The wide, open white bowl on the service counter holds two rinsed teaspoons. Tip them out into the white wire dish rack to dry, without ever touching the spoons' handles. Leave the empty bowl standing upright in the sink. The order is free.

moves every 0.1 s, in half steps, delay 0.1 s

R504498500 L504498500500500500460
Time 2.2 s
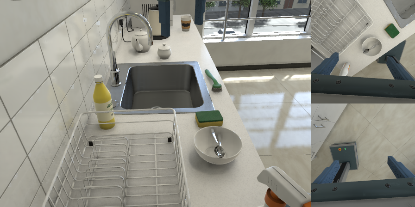C533 R673553564500600500571500570110e741450527 L513538392500600500571500570110e563499318

L506508504500504500460
L512526512498512498460
L519550523496524496500
L525574533494534492500
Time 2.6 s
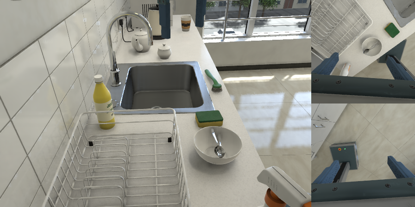C533 R673553564500600500571500570110e741450527 L514542394501600499575500566098e562499318

L530590539492540490460
L532598541492544490460
L532598541492546490472
L531596537494548490500
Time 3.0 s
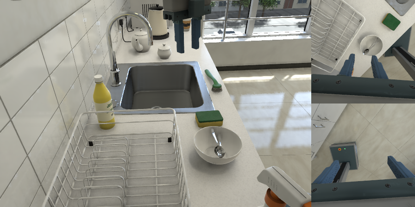C533 R673553564500600500571500570110e740450527 L519558400506600493589498546030e559493325

L529592533494548490500
L527590531494548490500
L527588527492548490500
L525586525492548490500
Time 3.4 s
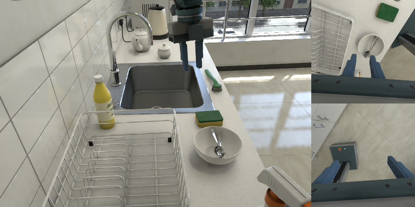C533 R673553564500600500571500570110e741450527 L523573405509599486598494521030e555484338

L523582521492548490500
L521578517494548490500
L519576513494548490500
L516572509494548490500
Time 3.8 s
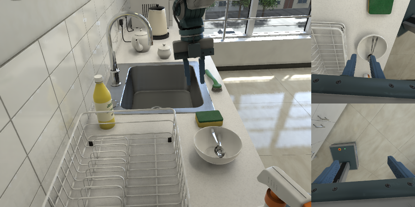C533 R673553564500600500571500570110e741450527 L526587409510597479599489494030e549478354

L516570507492548490500
R502498498 L514568503492546490500
L512564502492546490500
L510562498494548490500
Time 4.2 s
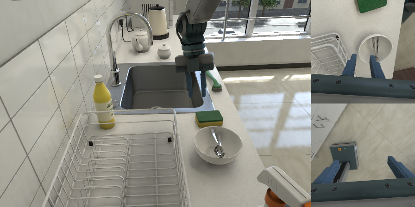C533 R673553564500600500571500570110e741450527 L528599410509595472593482468030e545478370

L510558494494548490500
L508556492492548490500
L508552488492546490500
L505548486492546490500
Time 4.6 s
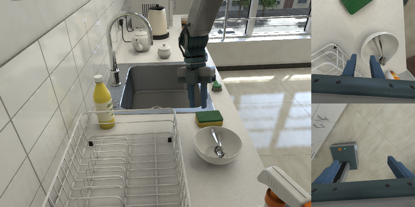C533 R673553564500600500571500570110e741450527 L529609409506594465580475445030e541481382

L503540486494540492500
L502532488496534494500
L502520490498522496500
hold
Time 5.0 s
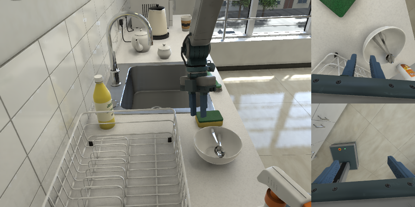C533 R673553564500600500571500570110e741450527 L529615407502592461566470431030e539484388

hold
hold
hold
hold
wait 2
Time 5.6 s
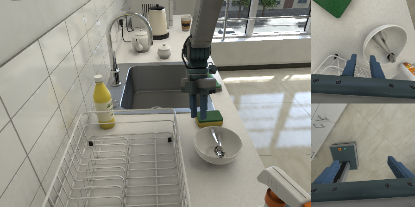C533 R673553564500600500571500570110e741450527 L529616407502592461565469430030e539484388

L502496498
hold
hold
hold
L504512492
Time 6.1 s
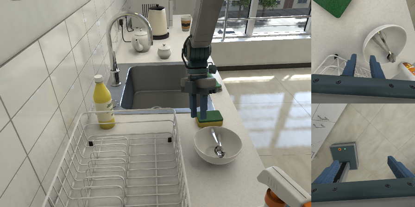C533 R673553564500600500571500570110e741450527 L529616407502592461565469430030e539484387

L503530486
L503548478
L501558474
L501558472
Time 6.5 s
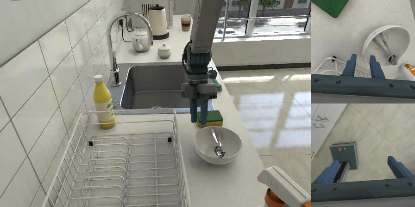C533 R673553564500600500571500570110e741450527 L530622404502592461565469430030e537489388

L503554476
L503544478
L503534484
L504520488
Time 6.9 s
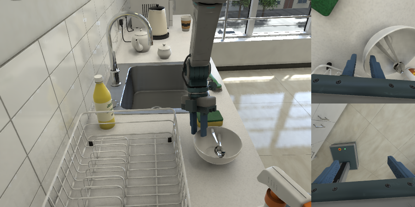C533 R673553564500600500571500570110e741450527 L529630401502592461565469430030e534496388

L504508494
hold
hold
L502498500498500500470
hold
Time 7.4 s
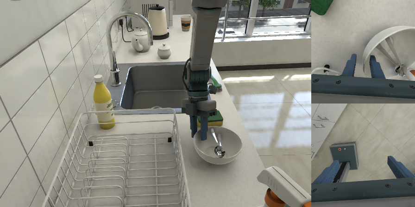C533 R673553564500600500571500570110e741450527 L530632400502592461565469430030e533497389

hold
hold
hold
hold
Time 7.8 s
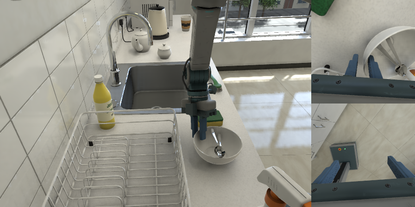C533 R673553564500600500571500570110e741450527 L530632400502592461565469431012e534497390

L502494496
L502484498
L502474498
L504460500
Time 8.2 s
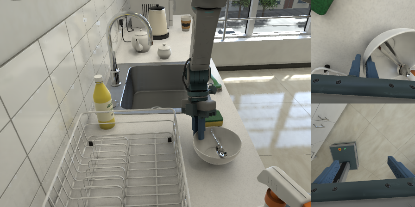C533 R673553564500600500571500570110e741450527 L529631400502592461565470430011e534496388

L504452498
L504448498
L504452498
L502466500
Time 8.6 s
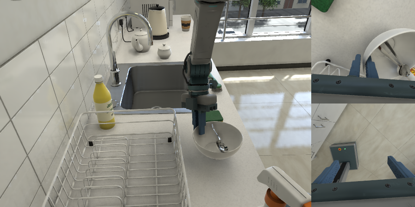C533 R673553564500600500571500570110e741450527 L530625400501592461565470430011e536492381

hold
hold
hold
hold
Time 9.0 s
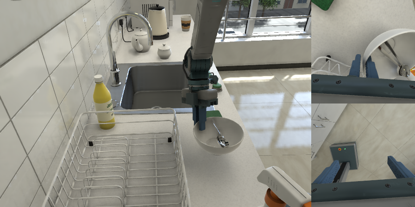C533 R673553564500600500571500570110e741450527 L529622400502592461565470430011e536491380

hold
hold
L504494498498500498500
L506494496
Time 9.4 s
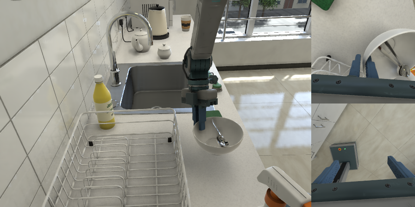C533 R673553564500600500571500570110e741450527 L529622400502592461565469430011e536491380

hold
hold
hold
L498474494498494500500
L490448488500488502500
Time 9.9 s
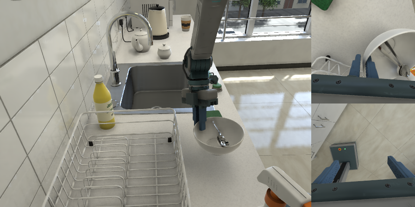C533 R673553564500600500571500570110e741450527 L530622400502592461565469430011e536490379

L477414481502478506500
L469392471502468508500
L458384462502460510500
L452388456502456510500
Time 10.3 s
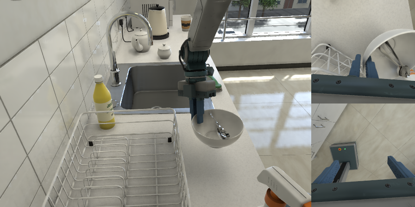C533 R673553564500600500571500570110e741450527 L525609397504593463575473439011e542489357

L446404452502452508500
L442420448500450506500
L438440444500450502500
L436456440498450502500
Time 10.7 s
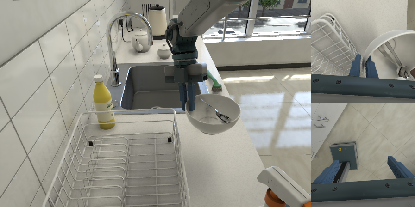C533 R673553564500600500571500570110e741450527 L516594389509594467590478461011e548497337

L436472436498450500500
L437482434498450500500
L441490434498450500500
L445492434498450500500
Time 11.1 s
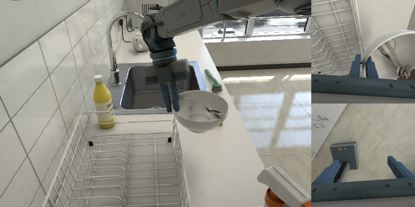C533 R673553564500600500571500570110e741450527 L505590379518594470597478489011e549506330

L448494436498450500500
L452494436500450500500
L454494436500450500500
L455492434498452500500
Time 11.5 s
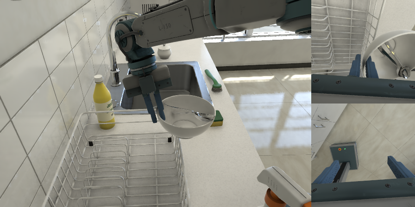C533 R673553564500600500571500570110e741450527 L495590369525594477596478517011e549510328

L457492434496452500500
L459492434494452502500
L459492436492452506500
L462492437488452508500
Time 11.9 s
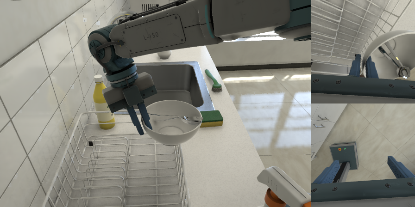C533 R673553564500600500571500570110e741450527 L487590358530594483588480543011e549511329

L464496439484454511500
L466500443481458515500
L472510449475462517500
L478516459471468519500
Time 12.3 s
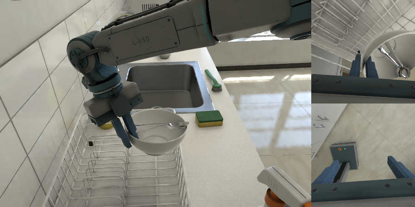C533 R673553564500600500571500570110e741450527 L480590348528594482575491566011e547511331

L489522470467474521500
L495522482465480523500
L504518496461488524500
L508510508459492524500
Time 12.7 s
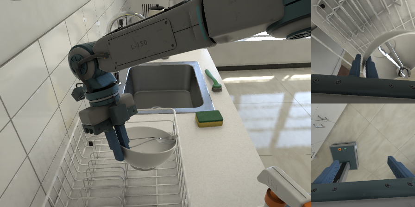C533 R673553564500600500571500570110e741450527 L477595343519592467563514576011e546511332

L511502516457498522500
L511496522457500522500
L513490526457500520500
L513486528459500520500
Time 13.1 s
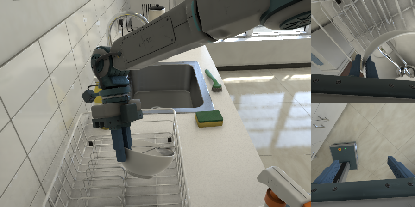C533 R673553564500600500571500570110e741450527 L478597345508583445558541570011e543506339

L513482528459500520500
L515480525461500520500
L515476521463500517500
L515474517467500517500
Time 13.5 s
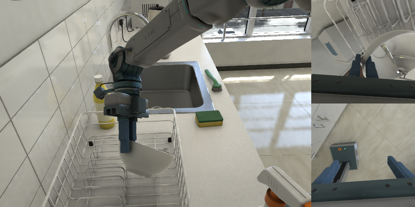C533 R673553564500600500571500570110e741450527 L479595349499568426552563557011e539501351

L515474513469500515500
L514476511469500515500
L514476511470500513500
L514478511470500513500
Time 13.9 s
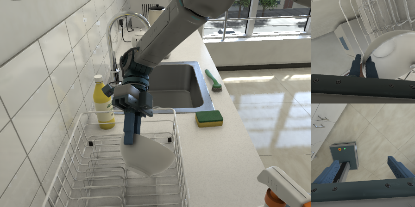C533 R673553564500600500571500570110e741450527 L481592352493553415545577544011e537499359

L514478511470500513500
L514480511471500515500
L514482509471500515500
L514482509471500515500
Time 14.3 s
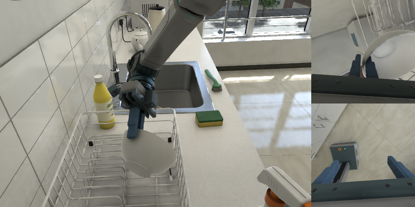C533 R673553564500600500571500570110e741450527 L483589354489537408539587531011e535500368

L514484509471500515500
L514484509468500513500
L512484502468500513500
L508482488470500513500
